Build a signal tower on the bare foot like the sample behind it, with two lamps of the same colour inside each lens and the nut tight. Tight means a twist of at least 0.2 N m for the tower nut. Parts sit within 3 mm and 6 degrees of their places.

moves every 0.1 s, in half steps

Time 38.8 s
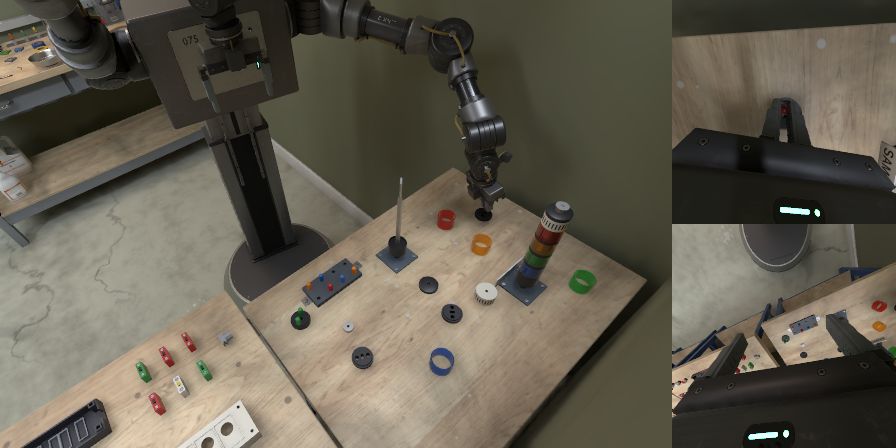C547 R439605443500600500591500542110e386524411 L593710452529595511534500406011e560605490

hold
hold
hold
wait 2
L498474499500500500503
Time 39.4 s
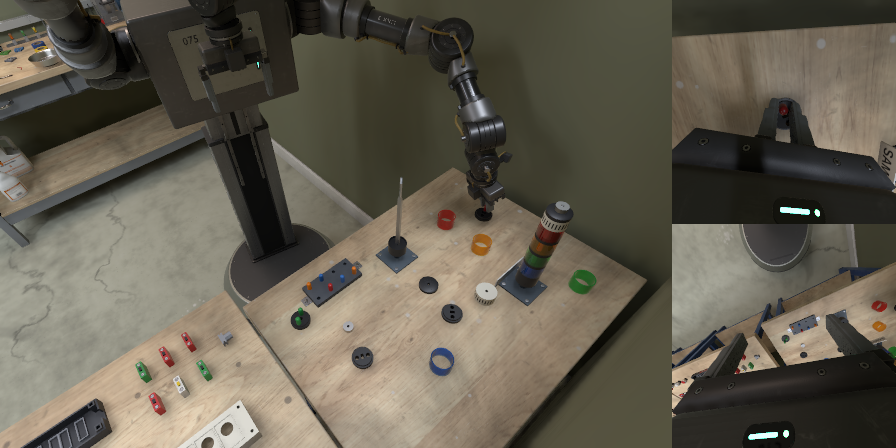C547 R439605443500600500591500542110e386524411 L593710452529595510534500406017e560606490

L492450500500502500500
L462444493500510500500
L426458489500518500500
L400474485500524500500
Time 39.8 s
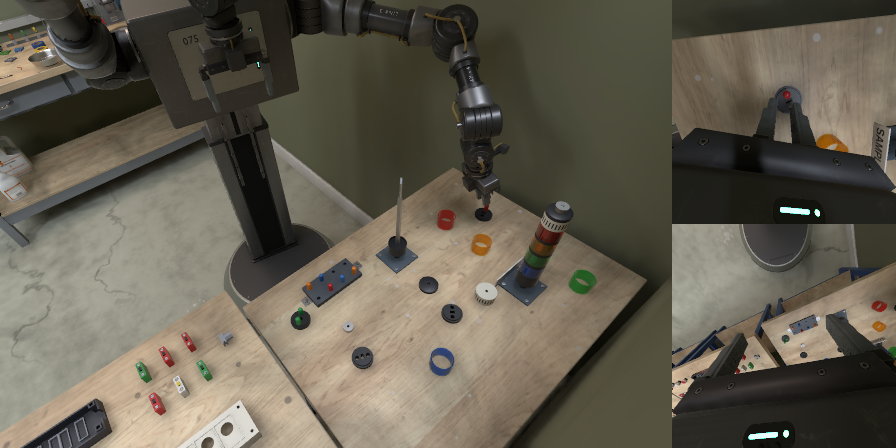C547 R439605444500600500591500542110e386524411 L587701451530595509528500404020e562599493

L391486482500526500500
L386494483502528501500e492488477
L387496481502528501500
L384494482500530500500
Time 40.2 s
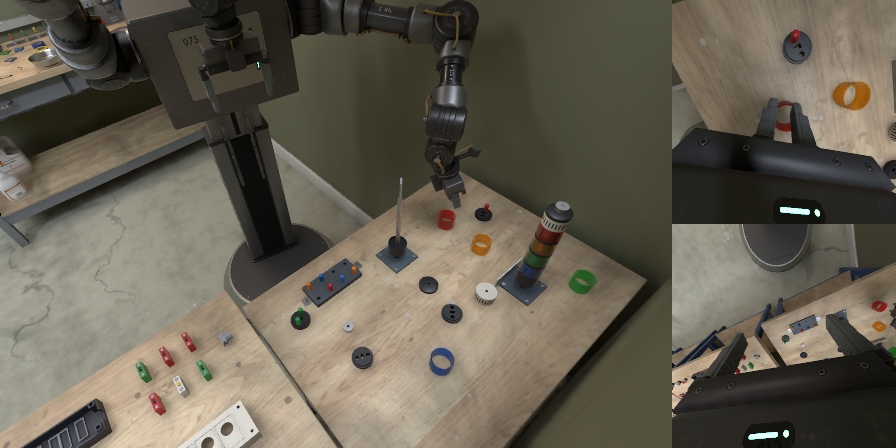C547 R439606443500600500591501542110e386524411 L565699447531595503510500400020e561597490

L384494482499528502500
L384494482499528502500
L385496480502528501500
L386498477502528501500
